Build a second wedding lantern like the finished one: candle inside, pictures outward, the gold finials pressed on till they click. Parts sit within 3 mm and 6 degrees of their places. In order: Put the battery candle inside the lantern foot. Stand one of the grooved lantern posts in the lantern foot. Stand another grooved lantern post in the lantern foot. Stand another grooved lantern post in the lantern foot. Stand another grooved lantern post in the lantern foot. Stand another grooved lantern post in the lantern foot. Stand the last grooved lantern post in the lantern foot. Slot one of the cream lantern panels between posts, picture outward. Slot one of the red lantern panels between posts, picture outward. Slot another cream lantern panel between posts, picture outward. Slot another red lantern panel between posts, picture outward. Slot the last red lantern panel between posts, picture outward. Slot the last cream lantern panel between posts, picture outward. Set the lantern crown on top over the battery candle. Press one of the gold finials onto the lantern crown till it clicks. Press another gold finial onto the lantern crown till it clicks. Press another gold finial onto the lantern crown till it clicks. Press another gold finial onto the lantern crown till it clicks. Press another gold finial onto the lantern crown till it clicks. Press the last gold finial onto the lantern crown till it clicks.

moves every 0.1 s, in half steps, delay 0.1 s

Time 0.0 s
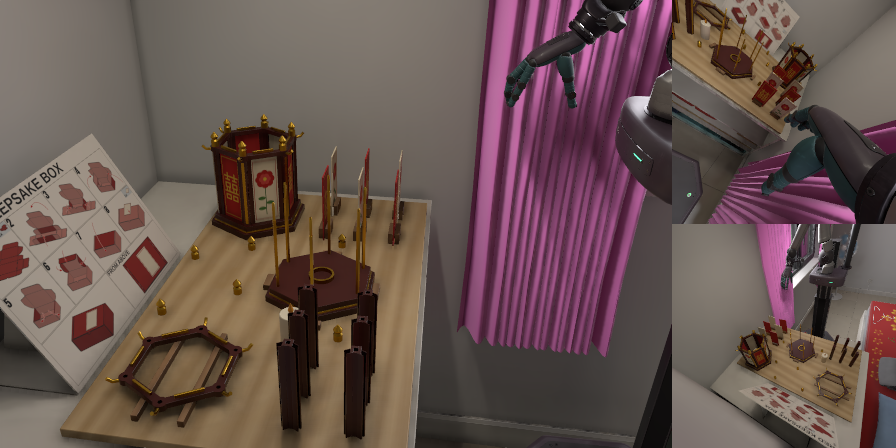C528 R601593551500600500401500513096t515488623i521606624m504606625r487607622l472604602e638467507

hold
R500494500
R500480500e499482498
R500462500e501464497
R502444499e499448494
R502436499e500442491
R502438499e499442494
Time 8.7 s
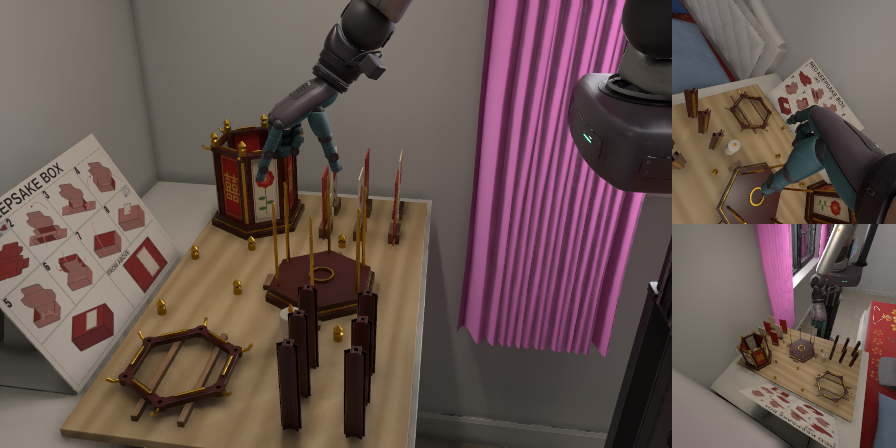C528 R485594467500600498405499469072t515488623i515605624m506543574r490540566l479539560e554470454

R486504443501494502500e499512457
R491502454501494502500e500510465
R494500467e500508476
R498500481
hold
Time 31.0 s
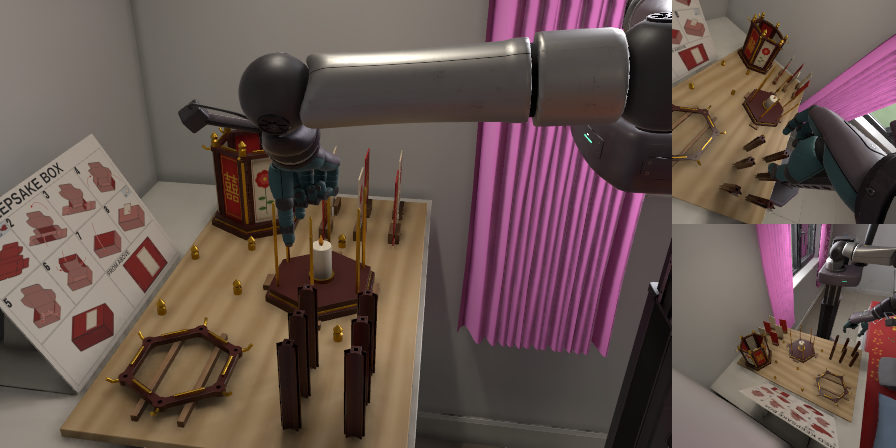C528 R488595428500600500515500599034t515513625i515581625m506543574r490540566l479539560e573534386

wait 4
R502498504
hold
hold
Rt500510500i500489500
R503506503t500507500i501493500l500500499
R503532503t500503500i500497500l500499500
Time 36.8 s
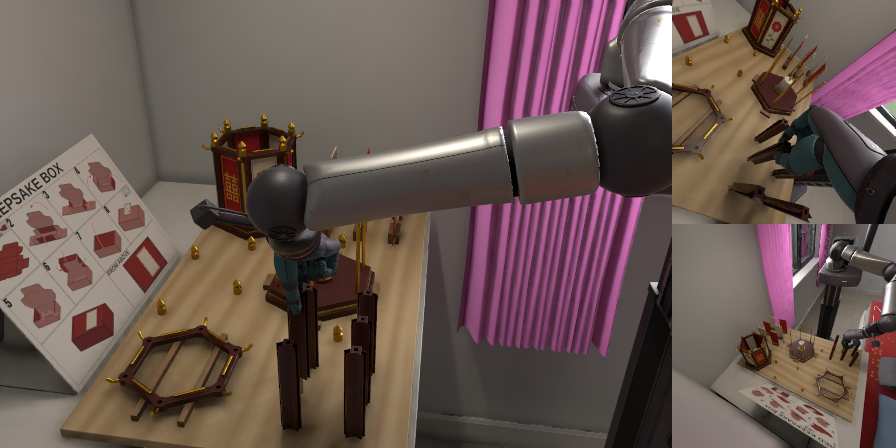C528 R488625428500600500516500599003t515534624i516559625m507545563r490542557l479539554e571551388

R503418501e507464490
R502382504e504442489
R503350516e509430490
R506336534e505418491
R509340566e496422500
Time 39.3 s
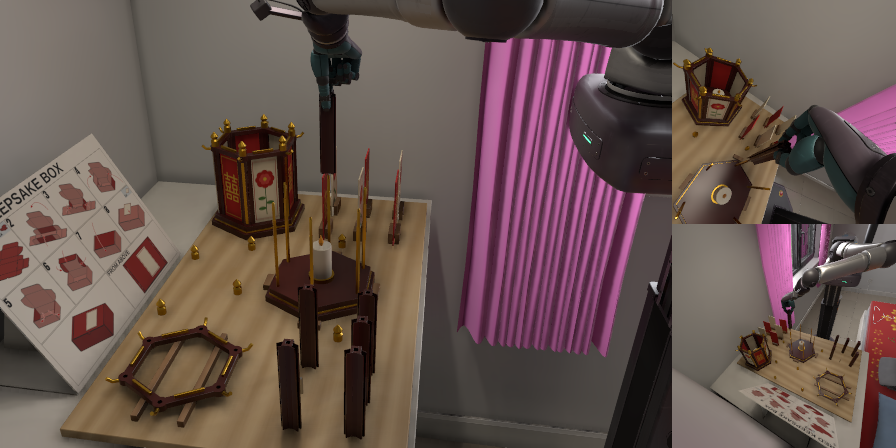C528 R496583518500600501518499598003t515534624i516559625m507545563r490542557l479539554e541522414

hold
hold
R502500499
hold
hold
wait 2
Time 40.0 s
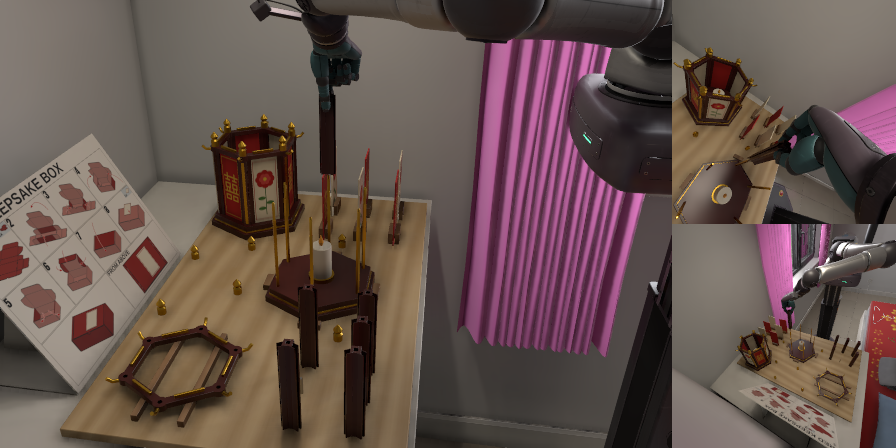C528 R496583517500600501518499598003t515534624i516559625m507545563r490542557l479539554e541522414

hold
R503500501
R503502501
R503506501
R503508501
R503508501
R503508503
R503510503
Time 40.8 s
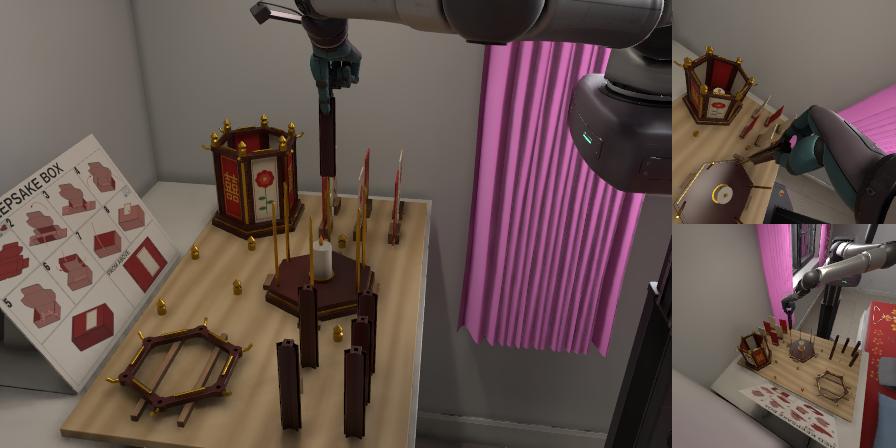C528 R496584517500600501518499598003t515534624i516559625m507545563r490542557l479539554e541522414

R503510503
R503508501
hold
hold
R503500503
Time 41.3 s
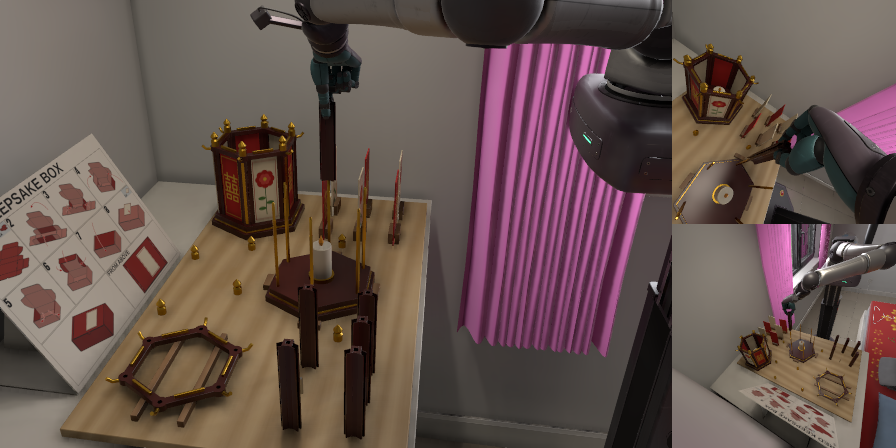C528 R496586517500600501518499598003t515534624i516559625m507545563r490542557l479539554e541523414

hold
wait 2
R503512501
R503526501
R503544501e497532497
R503554503
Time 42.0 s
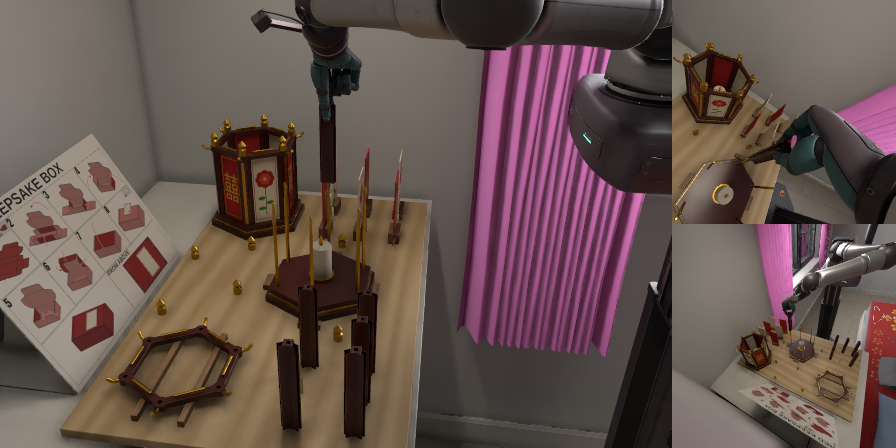C528 R496588517500600501518499598003t515534624i516559625m507545563r490542557l479539554e541524414

R503570503
R503586503501502502500
R503606501
R501620502
R501624502500500500500e491576515
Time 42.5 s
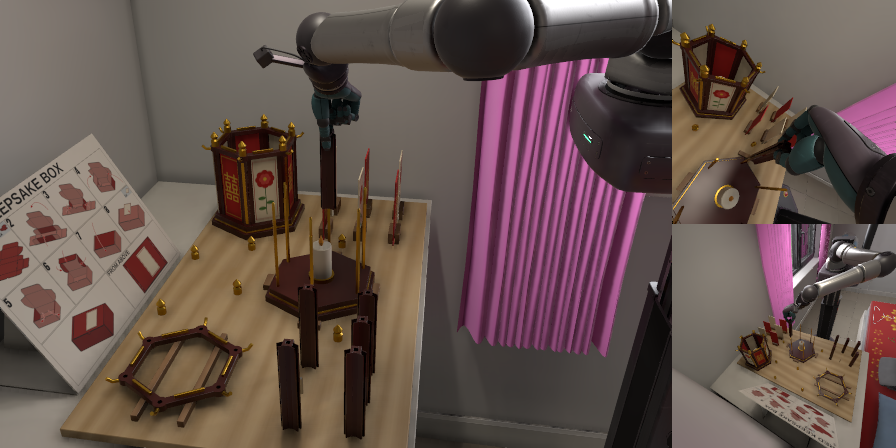C528 R496603517499600502519498598003t515534624i516559625m507545563r490542557l479539554e539532415

R503616503e495574513
R503592501e497562512
R503564501
R503534501
hold
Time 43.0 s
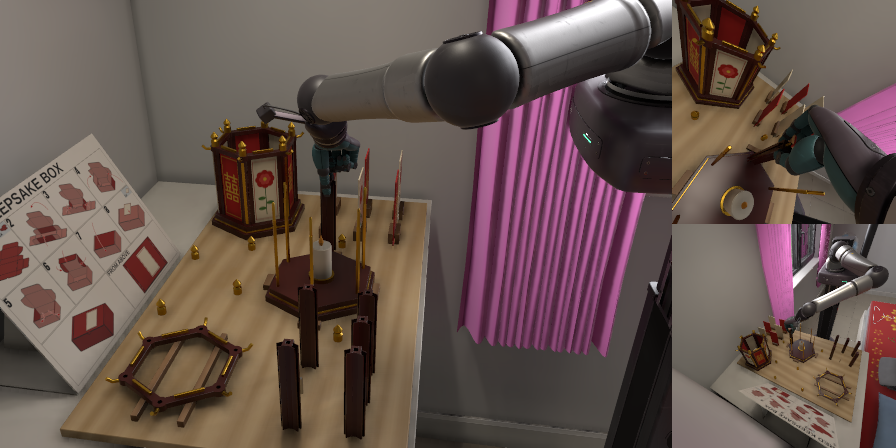C528 R496625517500600502519498598002t515534624i516559625m507545563r490542557l479539554e538545417

R503504501
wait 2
R503500501t501505498i501495498l500499501
R503502503t500501500i500499500l500500501
Rt500498500i500502500l500501500
Rt500496500i500504500l500501500
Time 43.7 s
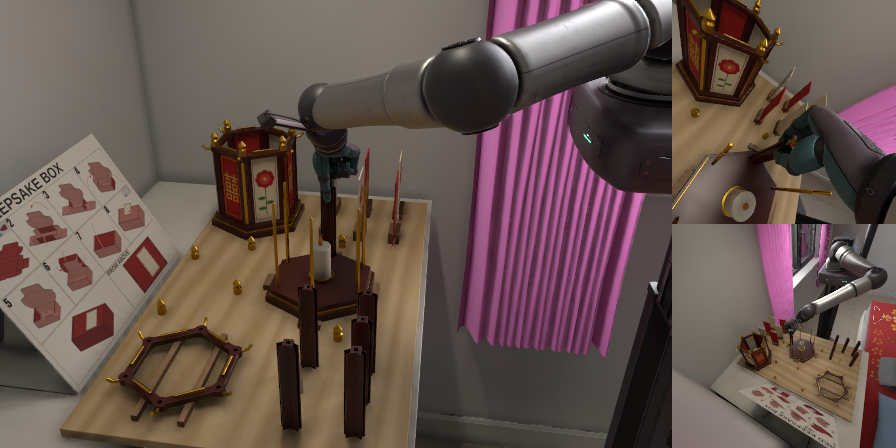C528 R496627517500600502519498598003t515534624i516559625m507545563r490542557l479538554e538547417

Rt500493500i499507500m500500501r500500501
Rt500491500i499510500m500499505r500499504l500500502
R501498502i499507500m500499504
Ri500504500m499499508r500499507
Rm499500505l501500502
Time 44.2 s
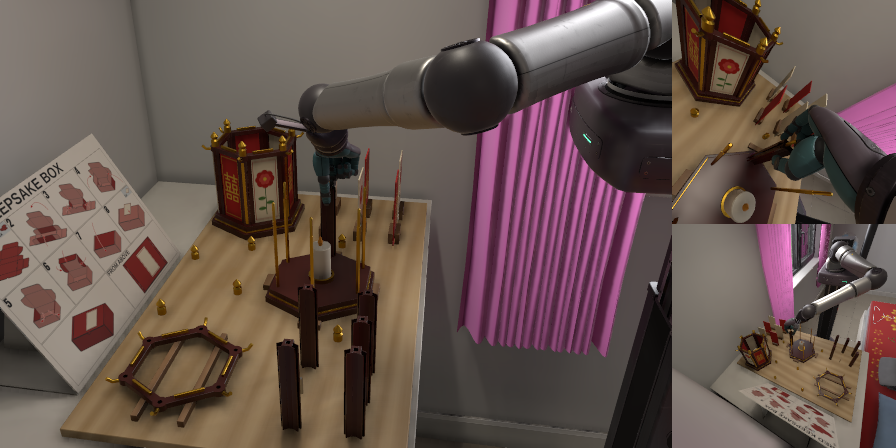C528 R496627517500600502519498598017t515525624i515569625m507544566r491541560l478539555e538547417

R503486501
R503468501m500500502r500500502
R504436494m500500502l500500502
R506406484m500500502e513448475
R512398453m500500502r499500501l500500502e531444451
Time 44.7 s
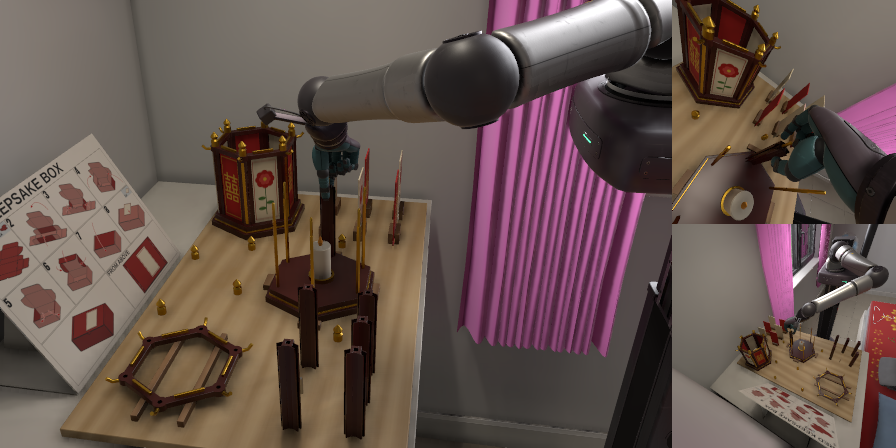C528 R496623517499600502519498598019t515523624i515571625m506543572r491540565l479539557e538544416

R521408419e554452428
R530438380499498498500
R535464351e601484397
R539494334497498499500e613500400
R539512330e622512405
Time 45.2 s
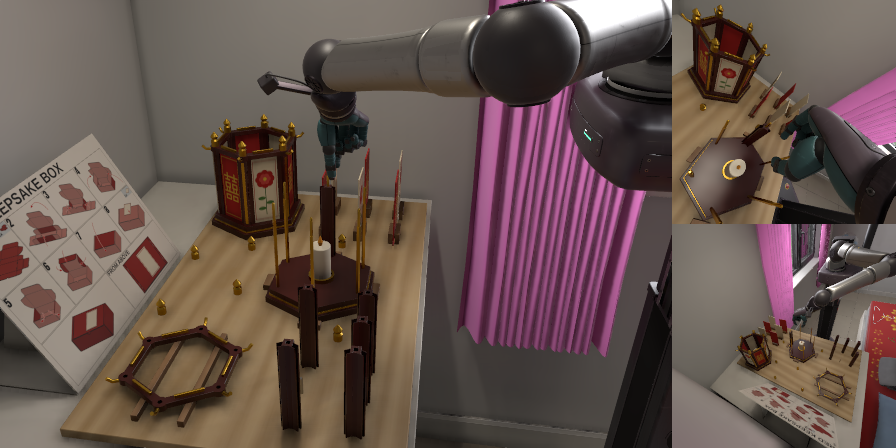C528 R500607499500600502518498598019t515523624i515571625m506543574r490540566l479539559e550534402

R540526327497498499500e623512417
R539532330e622514429
R539540330
R538550337497498499500e608524457
R533560357e588530468
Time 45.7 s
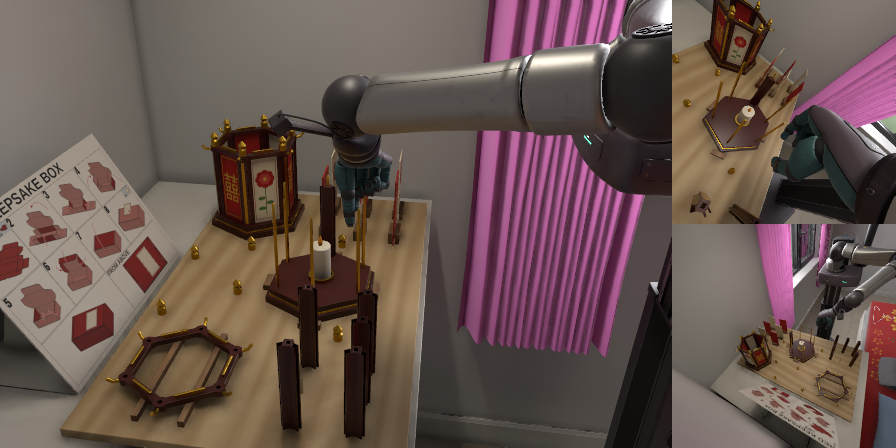C528 R507611463500600501517499599019t515523624i515571625m506543574r490540566l479539559e575537385

R527568388e562534482
R519566428e535532491
R510552463e516524497
R507534486e504516500
R503516497e504512500
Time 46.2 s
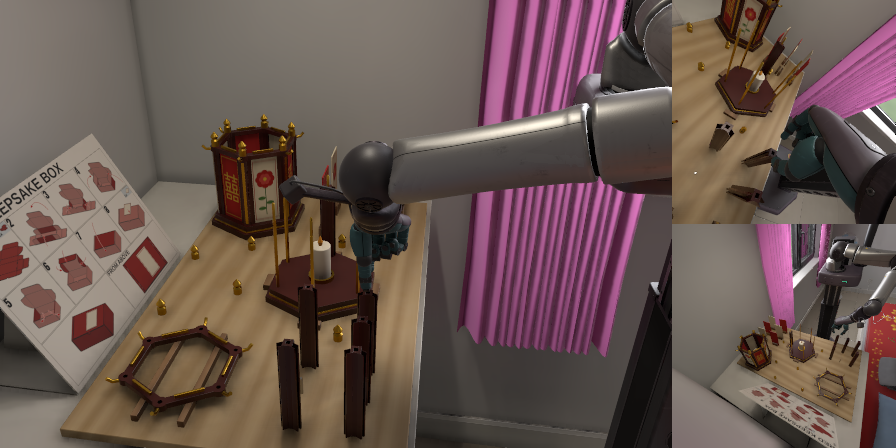C528 R512624441500600500516500599019t515523624i515571625m506543574r490540566l479539559e588543380

Re500504500
hold
R501500502500498500500
hold
hold
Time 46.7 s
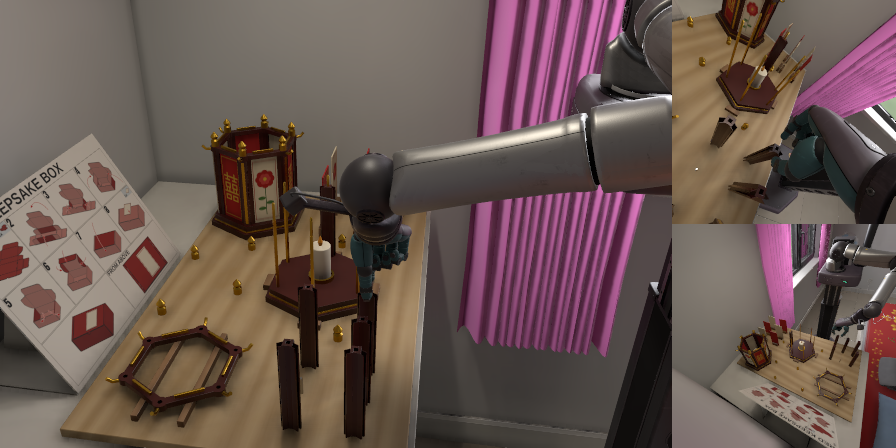C528 R512626440500600500516500599019t515523624i515571625m506543574r490540566l479539559e588545381

hold
R503516503500502500500t500504500i500495500
R503532503
R503542503
R502538504t500503501i500495500
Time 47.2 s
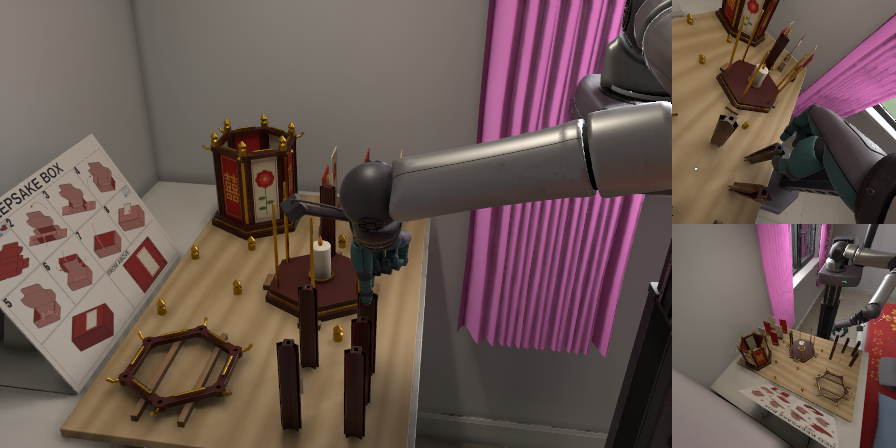C528 R512630440500600500516500599013t515526624i515567625m506543574r490540566l479539559e588546381

R502524504i500495500
R503512501t500503500i500495500
Rt500505500i500495500
Rt500505500i500495500
Rt500505500i501495500
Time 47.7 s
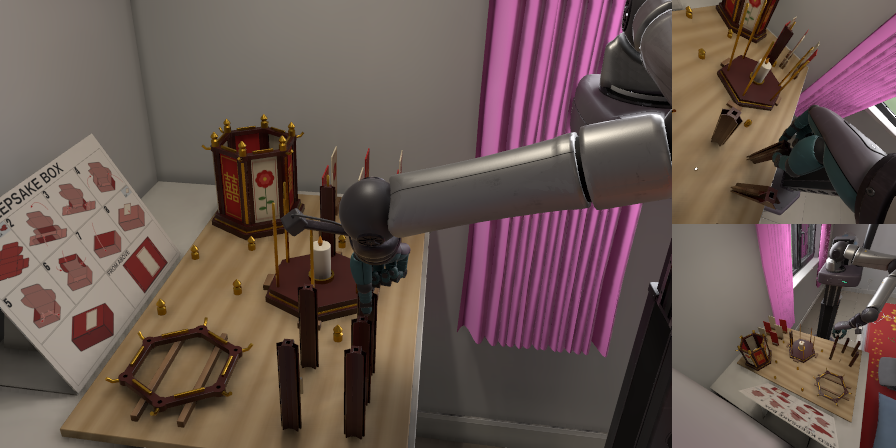C528 R512634440500600500516500599007t515530624i515561626m506543574r490540566l479539559e587548381

Rt500505500i501494500
Rt501504499i501496499
R502498504t501508497i501492496m500500498r500500497l500501498
R501490502t501509497i501491496m500500497l501500497
R501478502t501511497i502489497
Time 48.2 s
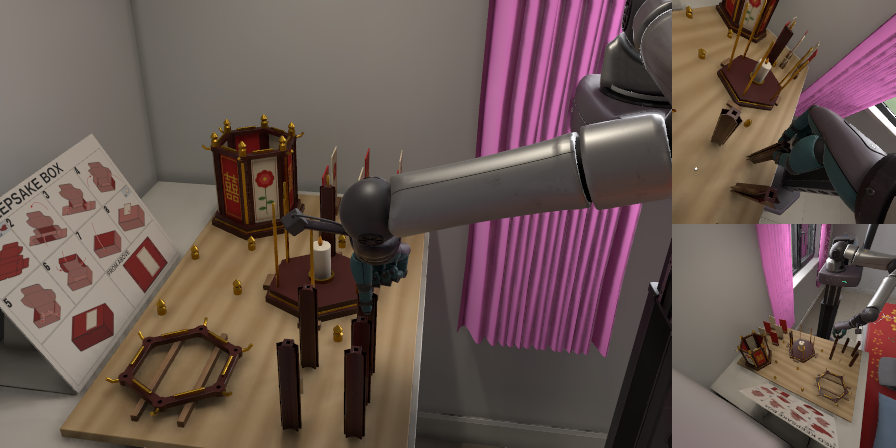C528 R512634440500600500516500599003t515533625i516558625m506543573r490540565l479539558e587548381

R503462501m500500497r500500497l501501498e509486496
R503452501m500500497l501500498
R503456503m500500497r500500497l500500498
R502464504m500500497r500500497l500500498
hold
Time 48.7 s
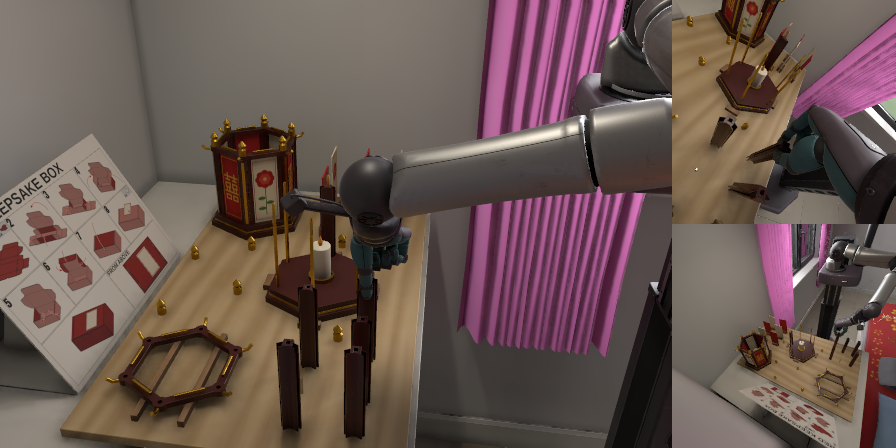C528 R512626440500600500516500599002t515533625i517557626m506543568r490540561l479539555e588545381

R503488501i501490496m500500497r500501497l500501498
hold
Rm500500497r500501498l500501498
hold
hold
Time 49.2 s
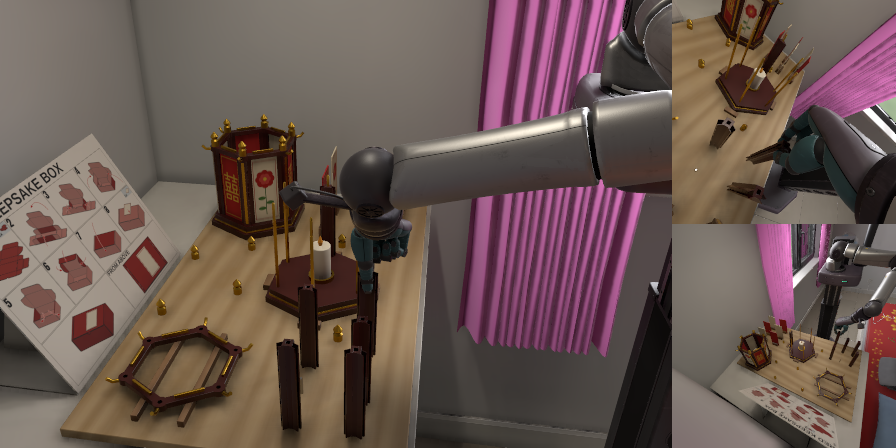C528 R513624440500600500516500599002t515533625i517557626m506543564r490541557l478541552e588544380

Rm500501499r500501499l501499501
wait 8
R501482502
R502462504
R501422508498504501500e503458497
R504388518500508500500e502446495
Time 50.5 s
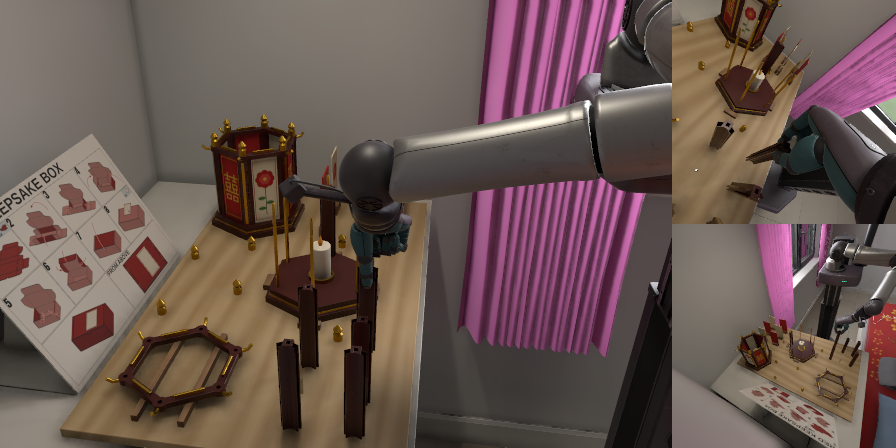C528 R512621441500600500516500599003t515533625i516557626m506544563r490542557l479540552e588542380

R504360540500518500500e486432504
R503350566500530500500e464426513
R503360597500546500500e434436525
R504374623500558500500e408448538
R504392643500568500500e383458556
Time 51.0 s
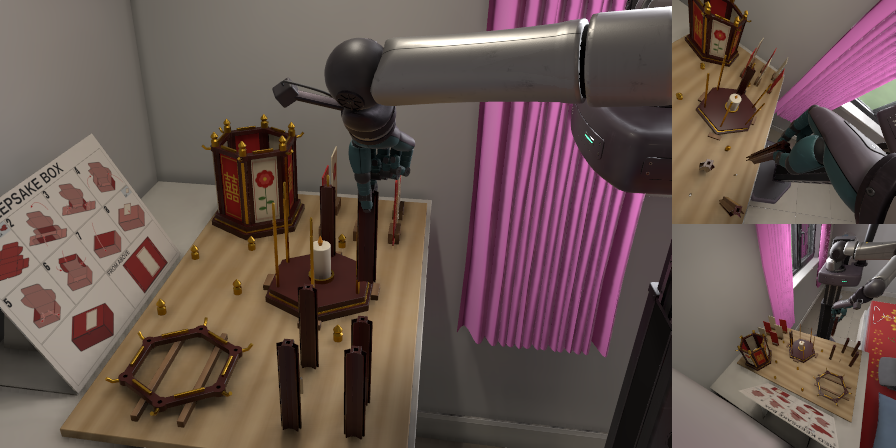C528 R513594452500600500535500594003t515533625i516557626m506544563r490542557l479540552e584529382

R503412656500574500500e365466575
R503428667499578498500e354474595
R505440670501580497500e350480616
R505456666499578498500e358488630
R506474653502572499500e378498630
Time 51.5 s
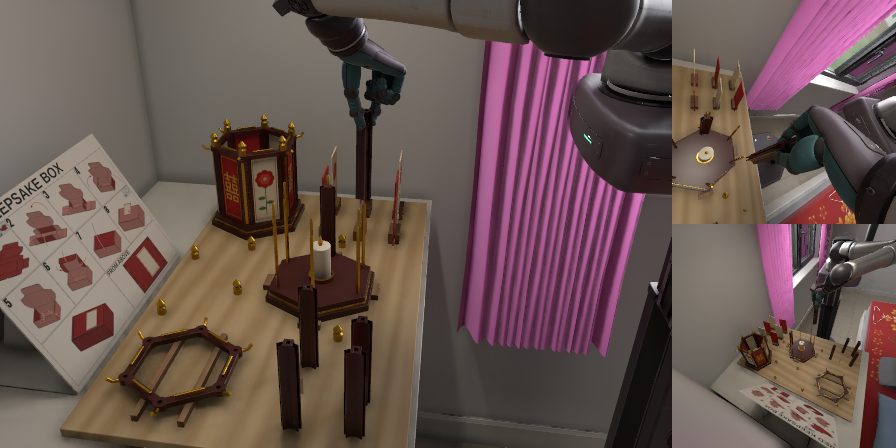C528 R513577484501600500578500563003t515533625i516557626m506544563r490542557l479540552e556522398

R507504619500556500500e407512611
R506530583500538500500
R506544543500520500500
R504542518
R502528505
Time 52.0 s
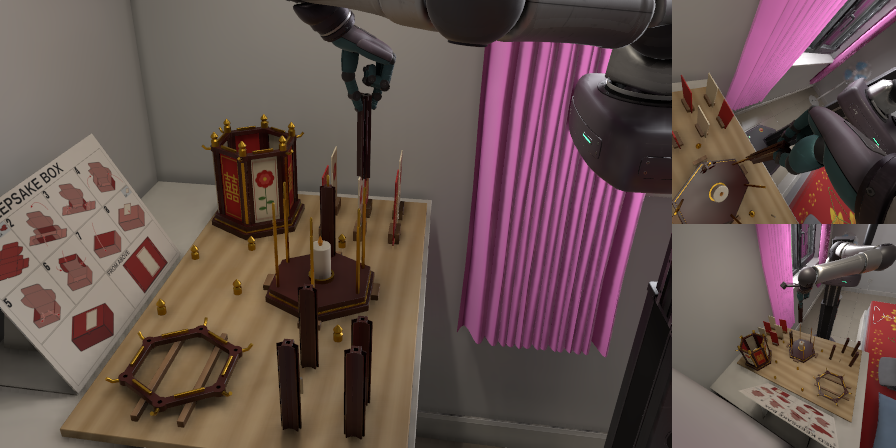C528 R513580504501600500594499534003t515533625i516557626m506544563r490542557l479540552e538523419

hold
R502504504501500502500
hold
hold
hold
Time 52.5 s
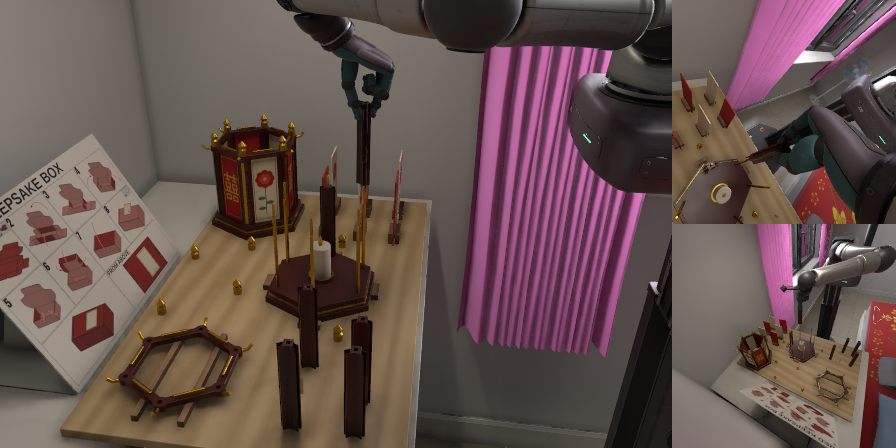C528 R513583504501600500594499534003t515533625i516557626m506544563r490542557l479540552e537525419

R503500501500502500500
R505500502501502502500
R503502503
R503504503
R503508501
R503510501
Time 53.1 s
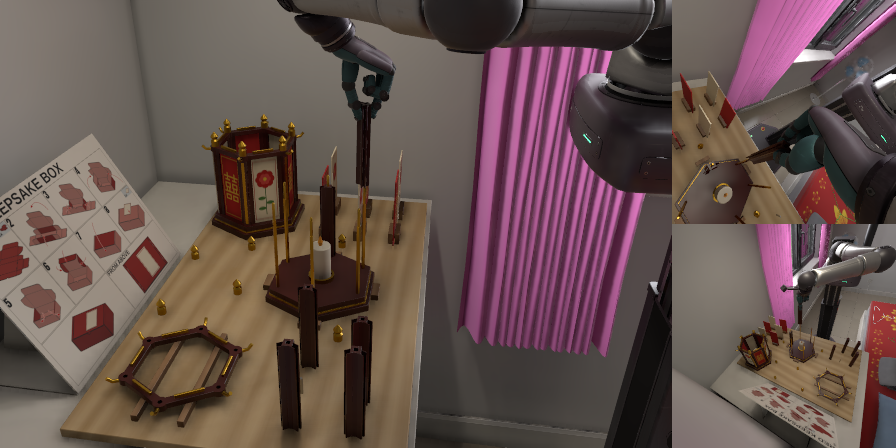C528 R513583504500600501594500533003t515533625i516557626m506544563r490542557l479540552e537525419

R503510501
R503508503
R503510503
R503512501
hold
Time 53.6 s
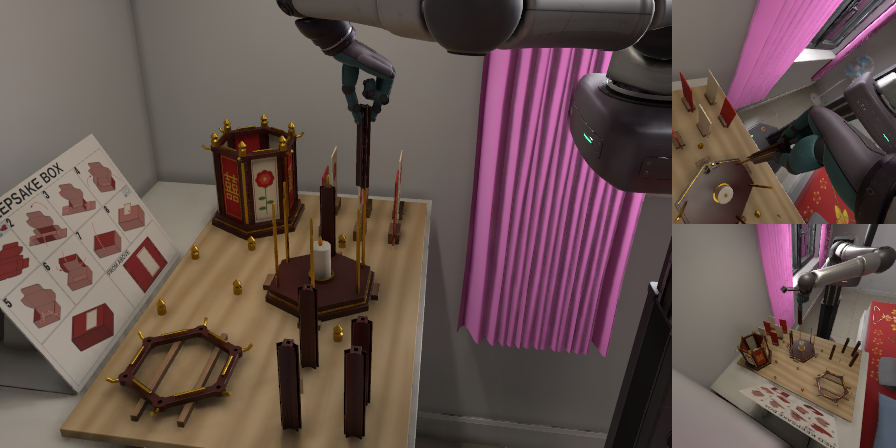C528 R513584504500600501594500533003t515533625i517557626m506544563r490542557l479540552e537526419

R503506501
hold
hold
R503494503
R503486503
R503480503
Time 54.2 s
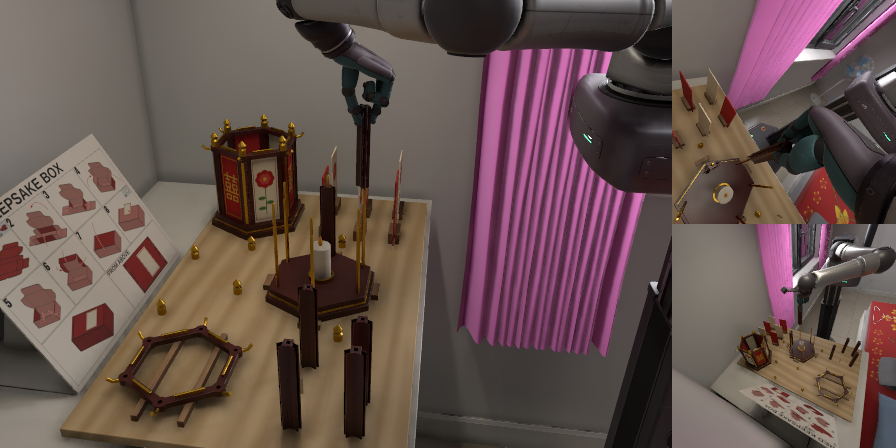C528 R513585504500600501594500533003t515533625i517557626m506544563r490542557l479540552e537526419

R503478503
R503484501
R503490501
hold
hold
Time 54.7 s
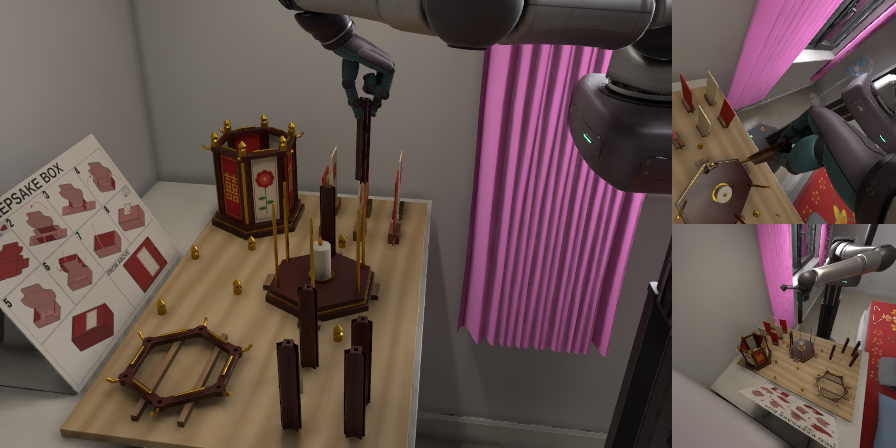C528 R513582504500600501594500533003t515533625i517557626m506544563r490542557l479540552e537524419

hold
R503506501499500498500
R504514500
R504514500
R503510503
R503506503
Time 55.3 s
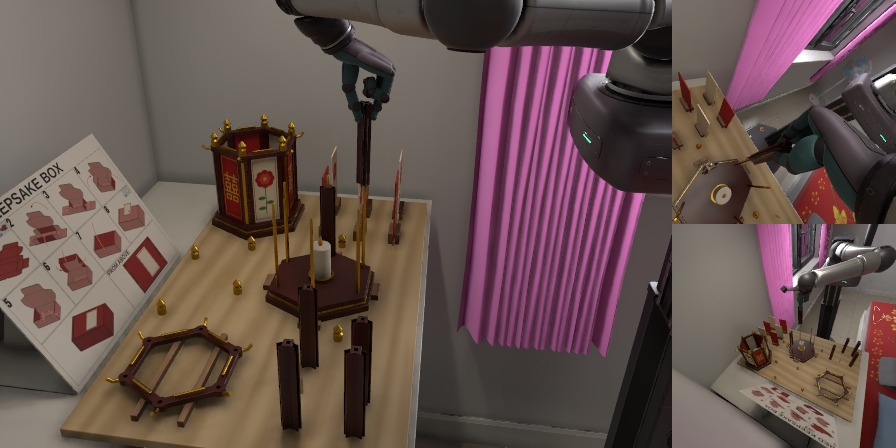C528 R513584504501600500594499533003t515533625i517557626m506544563r490542557l479540552e537525419

R503506503
R503506501
R503508501e499514498
R503508501
R503510503
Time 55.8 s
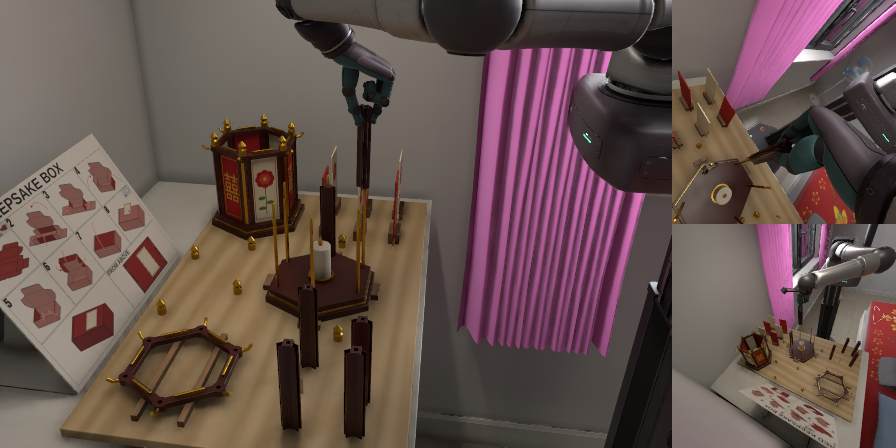C528 R513585504501600500594499533003t515533625i517557626m506544563r490542557l479540552e537526419

R503508503
R503508503
hold
hold
hold
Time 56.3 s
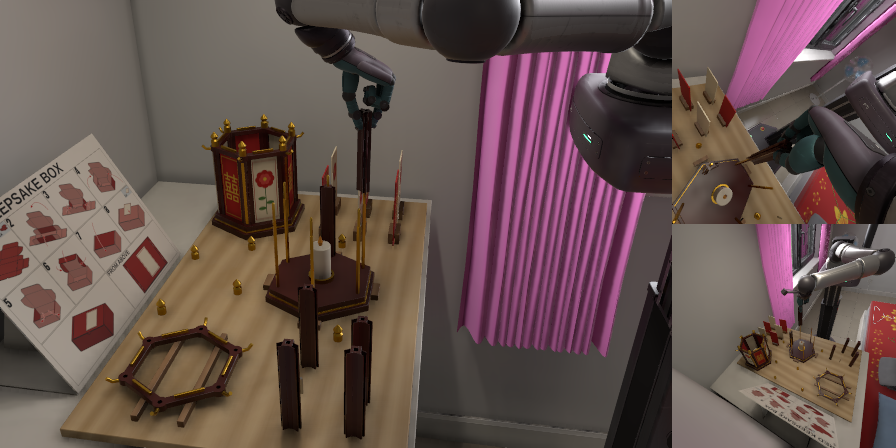C528 R513587504501600500594499533003t515533625i517557626m506544563r490542557l479540552e537528419

hold
R503514501
R503528501
R503544501
R502554504
R502570504
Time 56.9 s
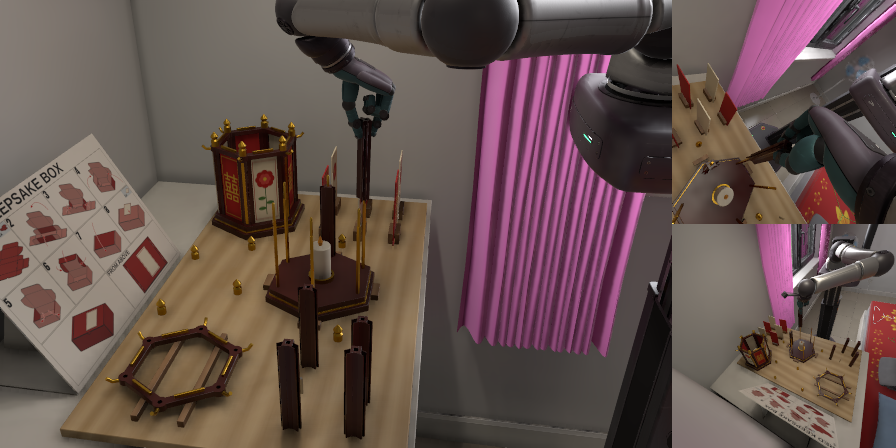C528 R513592504501600500594499533003t515533625i517557626m506544563r490542557l479540552e536529419

R503586503e493548505
R503606501500500500500e496562506
R503620501e496570511
R503622501e496570515
R503616501
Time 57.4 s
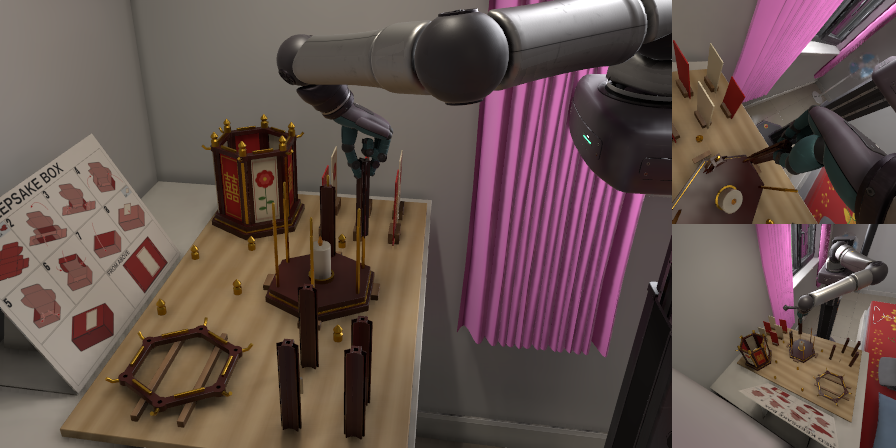C528 R513612504501600500594499533003t515533625i517557626m506544563r490542557l479540552e535539420

R503592501
R503564503
R503534503
hold
R503504501
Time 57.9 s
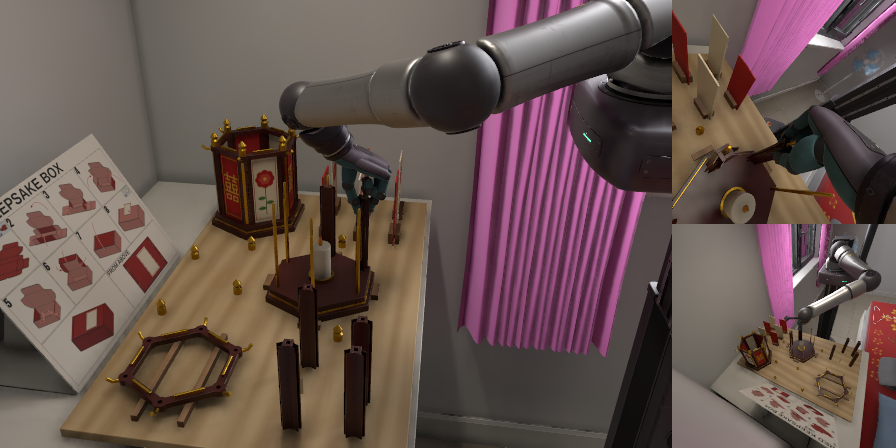C528 R513628504501600500595499533003t515533625i517557626m506544563r490542557l479540552e535549423

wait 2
Rt501505499i501495499
R501502502t499500500i500500501
Rt500498500i500502500
Rt500496500i499504499
Rt500490500i499511499m500500502r500499502l500500502
